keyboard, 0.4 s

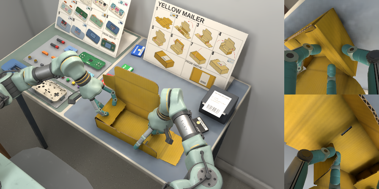R 43 978 606, -22 97 10, -94 -24 23, 59, tips 0 0 142, 86 50 137, -3 12 144. L -141 944 700, 49 85 -18, -71 51 48, 44, tips 0 30 147, 26 -15 147, -26 -15 147. Base. Camera 1015, 0 78 63, 100 0 0

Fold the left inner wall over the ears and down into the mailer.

R> z3 L> d2 f12 s1 i5 q1 j8
